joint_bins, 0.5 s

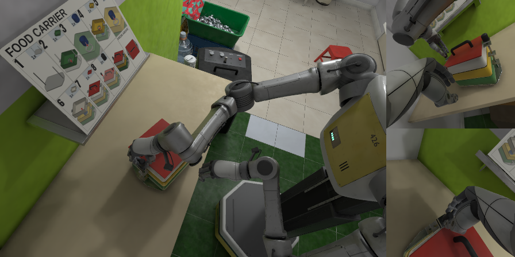R joints 60 12 -57 72 21 -80 67, 766 37 1021, 2 -1 -100, 100 -5 2, 17, tips 16 34 134, 25 67 135, 7 67 135, -11 62 131. L joints 23 22 -64 125 -23 -95 69, 506 41 993, 30 0 -95, -95 0 -30, 29, tips 15 -28 134, 25 -73 135, 7 -73 136, -11 -74 131. Torso joints 861. Base. Camera 652 384 1817, -7 -55 -83, -99 -9 14

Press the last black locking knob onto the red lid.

127 128 127 127 127 129 128 4 128 128 128 128 128 128 128 128 128 128 128 128 128 128 128 128 128 128 128 70 128 128 128 128 128 128 128 128 128 128 128 128 128 128 128 128
